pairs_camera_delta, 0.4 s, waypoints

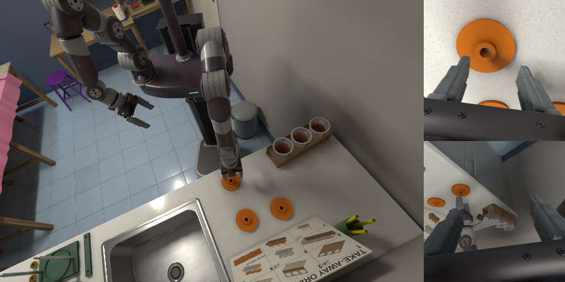R -285 -112 889, 68 37 63, 2 -87 49, 94. L 104 170 966, 19 60 78, 98 -17 -11, 67. Base. Camera 998, -18 -49 -85

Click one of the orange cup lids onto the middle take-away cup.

R: position x=+0 y=+0 z=+0 rotation rx=+0.1 ry=+0.0 rz=-0.1 | L: position x=-9 y=+15 z=+16 rotation rx=+5.1 ry=+2.0 rz=+3.1 grip=-7 | base forward=+0 left=+0 turn_left=+0.0
